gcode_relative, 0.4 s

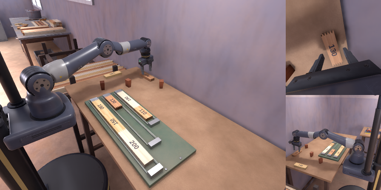R 774 102 57, 12 2 -99, 99 5 13, 65. Base. Camera 45 -805 590, 51 66 -54, 80 -60 2

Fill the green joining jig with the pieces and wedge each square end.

G91 G1 X0.4 Y-0.7 Z-29.4 A-0.7 B-0.4 C0.1 S56.7
